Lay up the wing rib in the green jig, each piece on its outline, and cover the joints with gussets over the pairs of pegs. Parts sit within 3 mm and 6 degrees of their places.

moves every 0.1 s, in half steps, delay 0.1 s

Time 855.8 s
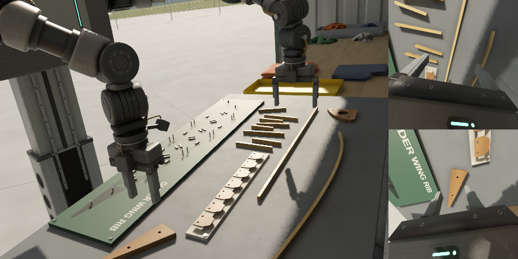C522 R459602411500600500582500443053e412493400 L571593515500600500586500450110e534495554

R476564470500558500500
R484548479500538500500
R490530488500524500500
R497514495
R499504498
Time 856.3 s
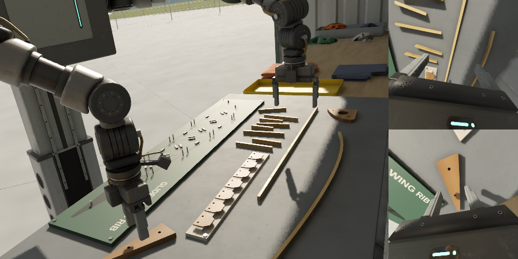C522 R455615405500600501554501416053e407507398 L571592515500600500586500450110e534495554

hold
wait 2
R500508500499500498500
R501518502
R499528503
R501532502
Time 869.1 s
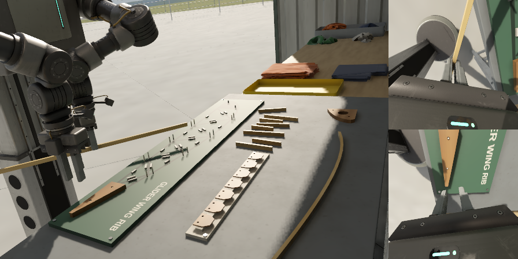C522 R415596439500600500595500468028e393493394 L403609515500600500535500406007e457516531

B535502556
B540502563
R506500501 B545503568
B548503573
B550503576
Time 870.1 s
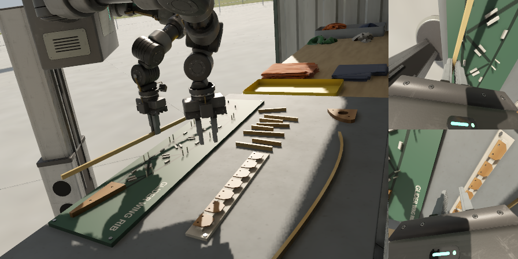C522 R503597475500600500599500517028e504493425 L455609536500600500575500434007e495516575

B533502551
B526502540
R493496497 B520501528
R495498496 L496498498 B512501516
R497500495
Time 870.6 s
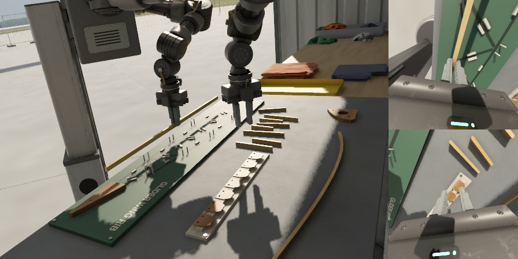C522 R527597497500600500594500533028e538493448 L470609549500600500585500448007e503516595

hold
hold
hold
L501500502500502500500
hold
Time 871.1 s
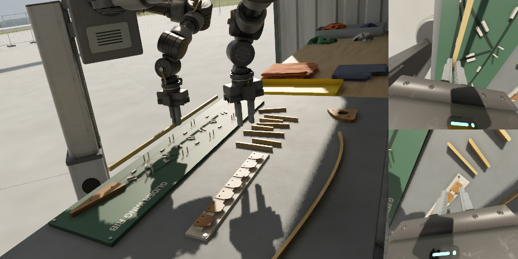C522 R529596498500600500594500534028e539493449 L471609550500600500586500449007e504516596

hold
hold
hold
hold
L501500502
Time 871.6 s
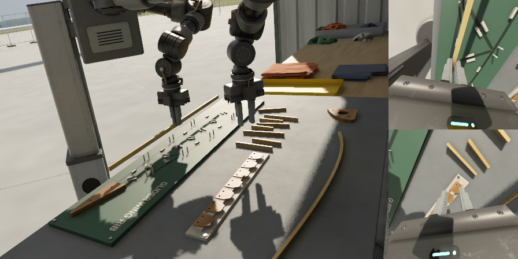C522 R529597498500600500594500534028e539493449 L471609550500600500586500448007e504516595

R503500498500502500500
R508500490500506500500 L500502500
R517500478500512500500 L498504501
R531500459500520500500 L498506504500498500500
R545498443500528500500 L500508507
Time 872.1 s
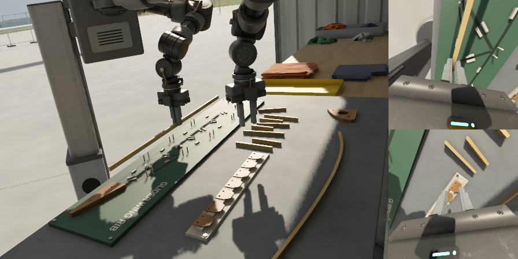C522 R531597497500600500595500531028e538493446 L471609550500600500586500448007e504517596

R556498432500534500500 L500510507500498500500
R562498426500538500500 L500510504
R564500422500540500500 L499506503
R563500420499540498500e472492456 L499504503
R564500422499538498500 L499504503
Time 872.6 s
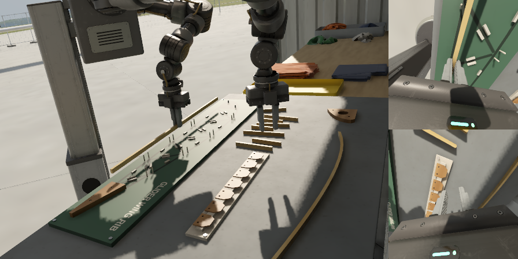C522 R544596479499600500600501501028e531492431 L472611552500600500586500450007e503518597

R562502423499538498500
R562510423500540500500e475520468 L500504500
R562522423500540500500
R563542420500540500500
R562554426499536498500
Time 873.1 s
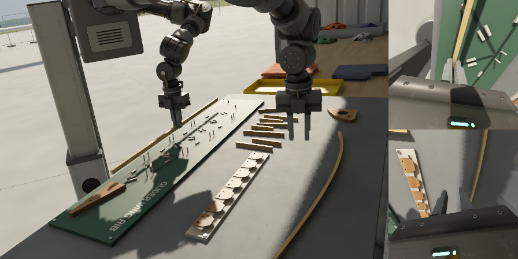C522 R560599459499600500594501467028e525494424 L471612552500600500586500450007e503519597

R550562437499530498500
R538558455499524498500 L499500503
R524542471499516498500
R515524483499510498500
R506510494
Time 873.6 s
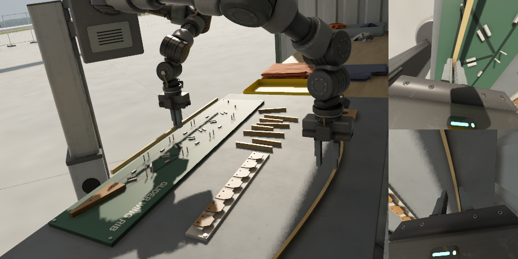C522 R572612445500600500583500445028e527503428 L472612552500600500586500450007e503519597

hold
R500502500
hold
hold
hold
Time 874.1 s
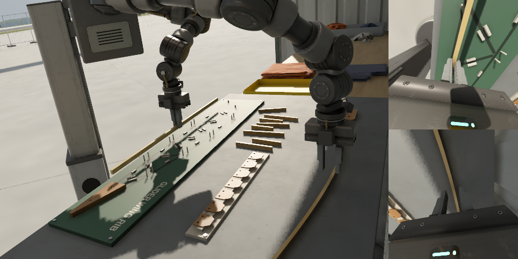C522 R573614444500600500582500443028e528504429 L471612552500600500586500450007e503519597

R498508501 L499502498500498500500
R496518500500500500496 L499506498
R496530500 L499512498
R497536499 L499514498
R500538500 L499518498
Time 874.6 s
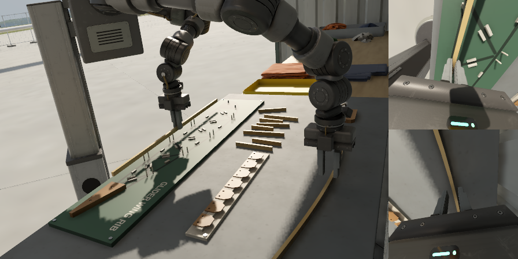C522 R572618444500600500582500443024e528507430 L471614552500600500587500450007e503520597

R500532500 L500520500499500498500
R500520500 L499520503
R497510499 L495516503
R498504501 L495510503
R501502502500500500476 L497506502e495518510
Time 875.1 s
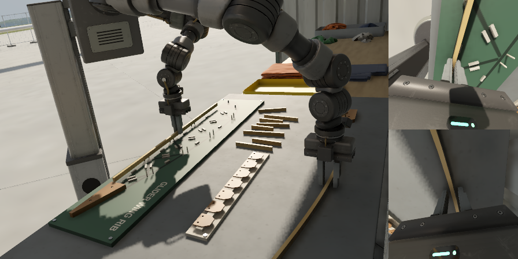C522 R572624444500600500582500443024e528511433 L471618552500600500587500450007e501524598

R500500500 L497508502
R500498500 L498510501
L497510499
L495508496
L493504493
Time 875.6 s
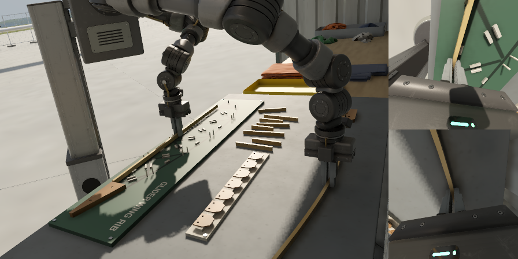C522 R572624444500600500582500443007e529512433 L471621552501600500587499450007e500527599

L493500493
L495500496
hold
L496500498
hold
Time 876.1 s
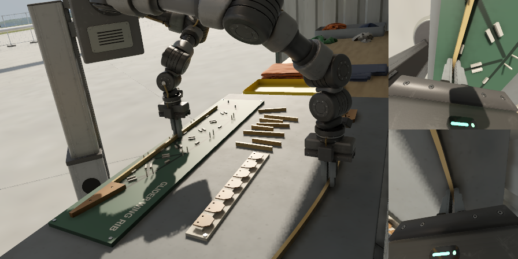C522 R572624444500600500582500443007e529512433 L470621551501600500587499450007e500528598

hold
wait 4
R497498499
hold
hold
hold
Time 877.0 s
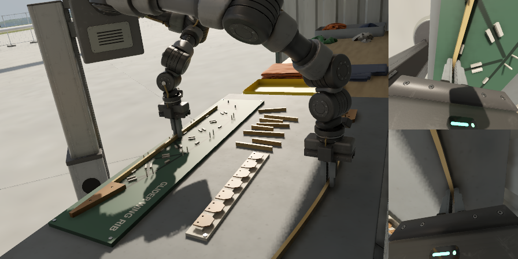C522 R572624444500600500582500443007e528511432 L470621551501600500587499450007e500528598

L496500498498500501510
hold
hold
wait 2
L500500500
R500494500 L500496500
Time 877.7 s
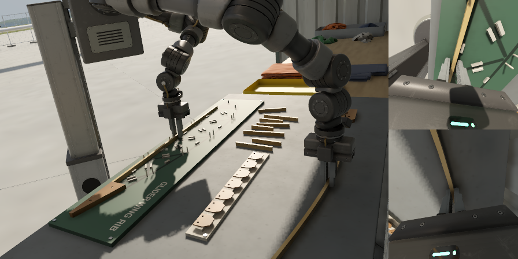C522 R572624444500600500582500443007e528511432 L470621551500600499587500450017e500528598

R500486500 L500486500
R500472500 L499470503500498500500
R498454501 L500452507500496500500
R494442506 L499436517500490500500
R490440514 L499426529500484500500e523436509
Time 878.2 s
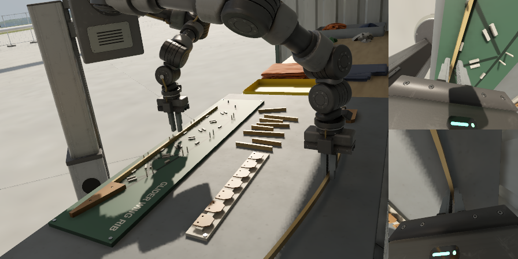C522 R572617444500600500582500443007e528508430 L470614552500600499588500452017e501524599

R476450529 L498428539500480500500e525418510
R462464548e491472482 L497432547501476502500e522416517
R447480566e493482488 L494446551501474502500
R436492578501500502500e498494497 L495464553501472502500
R430498584e503502505 L498482553500472500500
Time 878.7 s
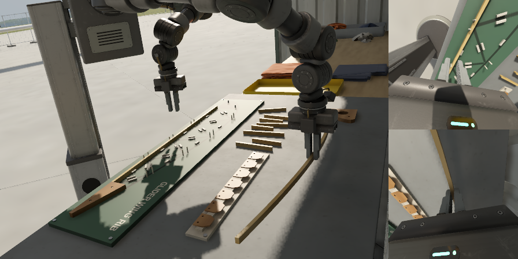C522 R563608454500600500582499443007e526500425 L469598562500600499595500470017e507507603

R428500588e507506512 L498492553500472500500
R428500588e515510524 L497498552500474500500
R430500587500502500500e520512532 L497500552501474502500
R428500585e523512537 L497502552500474500500
R428500585e527516547 L497502552500472500500
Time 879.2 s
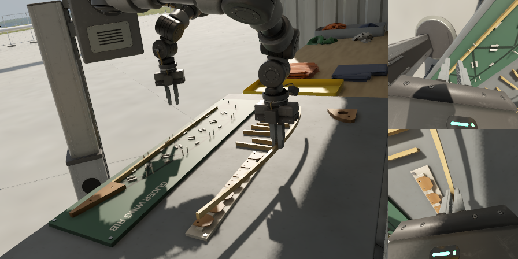C522 R546608476500600500582500442007e528502429 L469596575500600500600500494017e507504616

R428500585501500502500e530516555 L496500550500472500500
R430498587 L497500552500472500500
R428498588 L497500552500474500500
R430500587 L497500552500474500500
R430500587 L497500552501474502500
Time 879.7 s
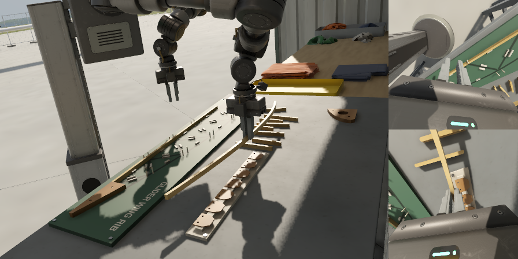C522 R528608498500600500582500442007e536507444 L468596588500600499598500518017e504504631

R430500587500502500500 L497500552501472502500
R428500585 L496500550500472500500
R428500585e514522624 L496500550500472500500
R428500585e507520628 L497500552500474500500
R428502585e499518630 L497500552502474499500
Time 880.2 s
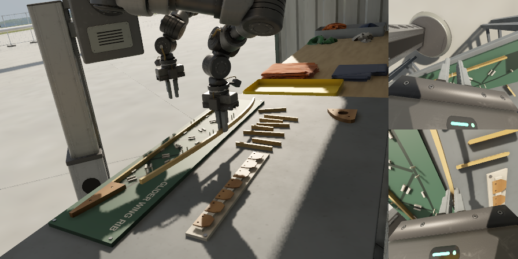C522 R510608520500600500581500442007e542514471 L467596601500600499591500541017e498503647

R434508579e492508630 L495500553500472500500e452502570
R446512565e488502609 L497500552500472500500
R460514549 L497500547500474500500
R473510531 L498500539500480500500
R486508516 L500500526500484500500
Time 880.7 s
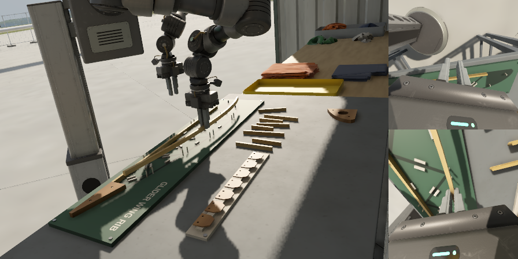C522 R496610537500600500581500442007e540516500 L466596614500600499579500561017e487503665

L501500516500490500500
R500504500 L500500507
R502504499500502500500 L500500504500498500500
hold
hold
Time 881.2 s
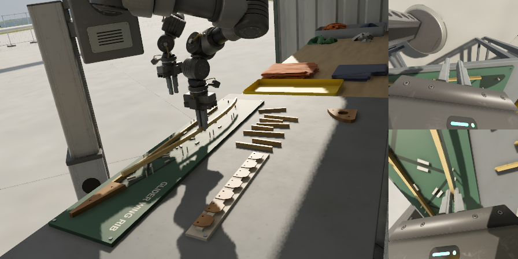C522 R495612538500600500581500441007e538518503 L467596617500600499575500566017e482502671

L499498498
hold
hold
hold
R499502498
R499506498
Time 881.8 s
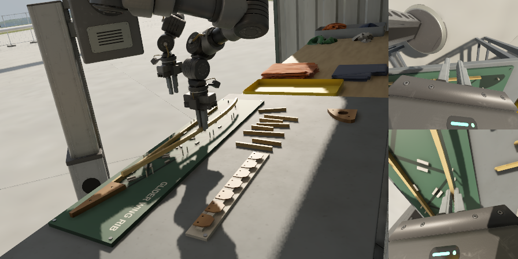C522 R495612538500600500581500441007e538518503 L466596617500600499575500566017e482502671

R499512498
R500516500
R500520500
R500522500
R502520499
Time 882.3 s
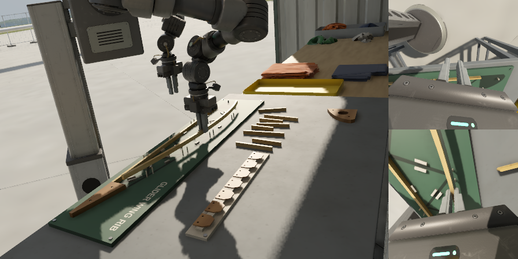C522 R495615538500600500581500441007e538521502 L466596617500600499575500566017e482502671

R503516498
R505510497
R502508496
R501508497
R499510498
